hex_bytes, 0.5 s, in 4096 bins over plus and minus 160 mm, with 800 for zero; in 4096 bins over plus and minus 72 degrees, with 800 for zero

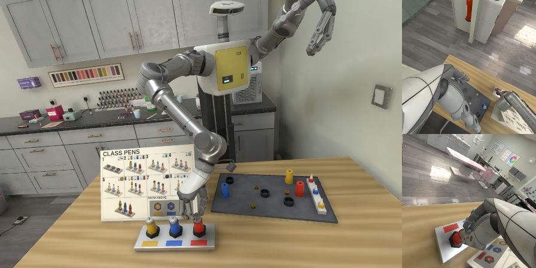R -76 498 491, -1 100 -5, -81 -3 -58, 16, tips 16 32 134, 25 63 136, 6 65 135, -11 47 60. L 252 7 603, -67 73 13, -52 -59 62, 104, tips 9 10 133, 25 -112 135, 6 -113 135, -11 -113 131. Base. Camera 593, -5 40 91, 99 12 0

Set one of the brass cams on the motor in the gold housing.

800800800800800800A7A7EE78E8028038A37F48008888018007EA864800800800800800800000800800800800800800800800800800800800800800800
